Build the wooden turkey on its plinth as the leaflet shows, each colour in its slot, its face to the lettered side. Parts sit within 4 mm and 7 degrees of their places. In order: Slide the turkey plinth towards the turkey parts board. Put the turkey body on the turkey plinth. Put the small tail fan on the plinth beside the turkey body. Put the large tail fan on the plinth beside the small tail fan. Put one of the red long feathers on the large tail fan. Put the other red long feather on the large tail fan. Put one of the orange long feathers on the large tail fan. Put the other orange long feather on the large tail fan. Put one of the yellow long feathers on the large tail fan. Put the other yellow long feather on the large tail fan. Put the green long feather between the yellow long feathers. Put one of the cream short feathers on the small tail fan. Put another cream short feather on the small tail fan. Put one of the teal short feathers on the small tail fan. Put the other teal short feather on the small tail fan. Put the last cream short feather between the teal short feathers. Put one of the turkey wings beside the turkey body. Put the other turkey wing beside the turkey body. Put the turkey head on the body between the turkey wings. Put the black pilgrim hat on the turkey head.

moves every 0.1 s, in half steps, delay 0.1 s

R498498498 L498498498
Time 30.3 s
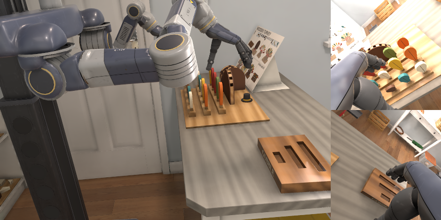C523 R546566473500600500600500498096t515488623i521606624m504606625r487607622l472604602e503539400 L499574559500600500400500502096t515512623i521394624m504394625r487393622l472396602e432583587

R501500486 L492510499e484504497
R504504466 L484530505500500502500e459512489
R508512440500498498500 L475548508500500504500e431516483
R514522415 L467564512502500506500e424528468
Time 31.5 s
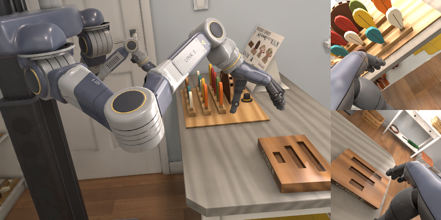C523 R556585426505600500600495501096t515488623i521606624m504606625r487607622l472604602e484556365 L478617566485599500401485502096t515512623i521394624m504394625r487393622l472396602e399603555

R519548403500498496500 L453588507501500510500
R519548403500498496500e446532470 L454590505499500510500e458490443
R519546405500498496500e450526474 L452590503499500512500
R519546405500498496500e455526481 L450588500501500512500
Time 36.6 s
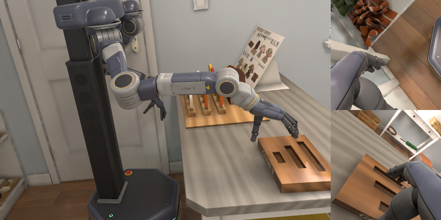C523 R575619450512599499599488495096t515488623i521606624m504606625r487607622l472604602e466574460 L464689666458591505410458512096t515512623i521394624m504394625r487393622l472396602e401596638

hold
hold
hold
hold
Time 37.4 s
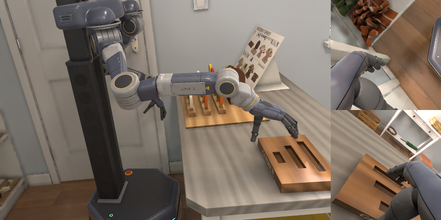C523 R575619449512599499599487495096t515488623i521606624m504606625r488604622l472604603e466574460 L464689666458591506410458512096t515512623i521394624m504394625r487393622l472396602e401596638

Rm502500500r503451448l507440468
Rl505463455
Rl501490466
Rl500500486
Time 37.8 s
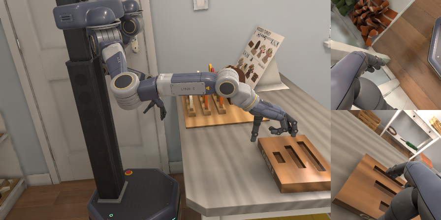C523 R575619449512599499599487495096t515488623i523606624m506606625r490540574l479538576e466574460 L464689666458591506410458512096t515512623i521394624m504394625r487393622l472396602e401596638

Rt500501500i500498501m500499500r500500495l500501494
R499500490t500509501i500488501m500491500
R500502476t500511501i500486501m500488500
R503506458500498498500t500510501m500488500
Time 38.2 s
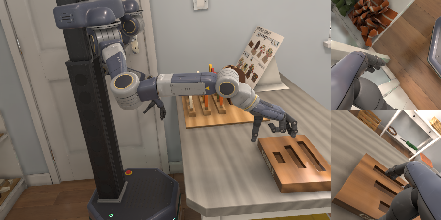C523 R575619448512599499599488495096t515491624i523601626m506604625r490540567l479539560e466574460 L464689666458591506410458512096t515512623i521394624m504394625r487393622l472396602e401596638

R506514444m500495500
R503522452m500499500
R502526476500500498500t500508501i500496500m500497500r500500499l500500499
R499520492t500502500i501500500m500498500r500501500
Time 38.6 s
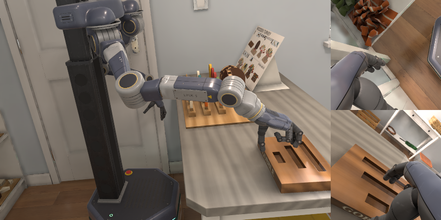C523 R576622438513599500599487496077t515500625i523591625m506593625r490540566l479539560e470574462 L464689666458591506410458512096t515512623i521394624m504394625r487393622l472396602e401596638

Rt500506500i500497500m500497500r500500499
Rt500497499i500501500m501500500r500500501
Rt500498500i500501500l500500501
hold
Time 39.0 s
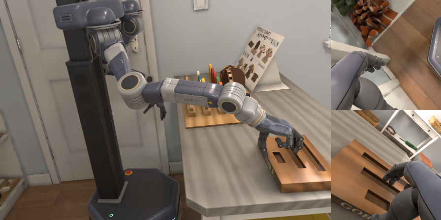C523 R576625437514599500599486496069t515505625i523589625m506590625r490540566l478539559e471576463 L464689666458591506410458512096t515512623i521394624m504394625r487393622l472396602e401596638

R500502500
R500506500m499500500
R500508502r500500499
R498508500
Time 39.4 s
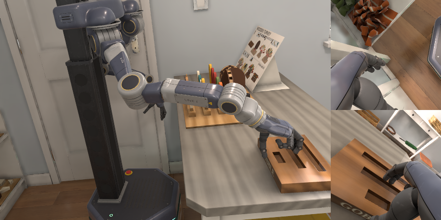C523 R576626437514599500599486496073t515503625i524590626m507591625r490540567l478539560e471576463 L464689666458591506410458512096t515512623i521394624m504394625r487393622l472396602e401596638

R498508500
R498506500
R500506500
R500508502
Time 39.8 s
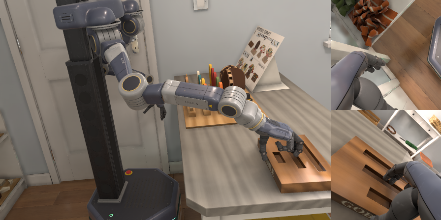C523 R576628436514599500599486496073t515503625i524590625m506591625r490540566l478539560e472577463 L464689666458591506410458512096t515512623i521394624m504394625r487393622l472396602e401596638

R498510502
R498508502
R498506502
R498508502
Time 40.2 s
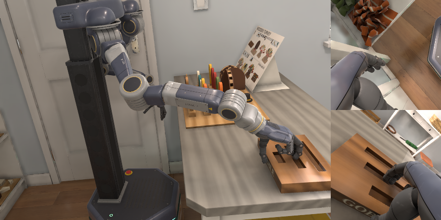C523 R576631436514599500599486496073t515503625i524590626m506591625r490540566l478539560e472578464 L464689666458591506410458512096t515512623i521394624m504394625r487393622l472396602e401596638

hold
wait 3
Rt500499500m500499500
Rt500503500i500496500m500495500
hold
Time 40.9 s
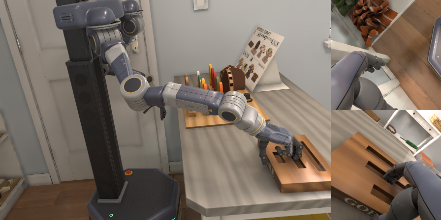C523 R576632436514599500599486496073t515502625i524590625m506591625r490540566l478539560e472578465 L464689666458591506410458512096t515512623i521394624m504394625r487393622l472396602e401596638

Ri500496500m500495500
Rt500503500i500495500m500495500
Rm501500500
R498500502t500502500i500499500m500498500
R487500509500498500500t500511500i500495500m500494499r500500498l501500498
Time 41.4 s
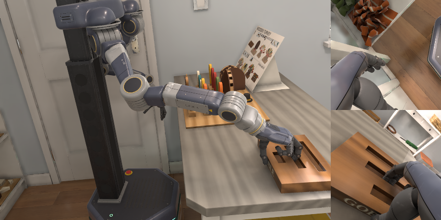C523 R576632436514599500599486496065t515505625i524585625m506586625r490540566l478539560e472578465 L464689666458591506410458512096t515512623i521394624m504394625r487393622l472396602e401596638

R477500518t501520499i499491500m500490499r500500497e469506488
R462500529t501521498i499487499m500487497r500500497l501501497
R447498540500496502500t502518498i499485499m500485497r500500497
R438498548r500500497l501500497
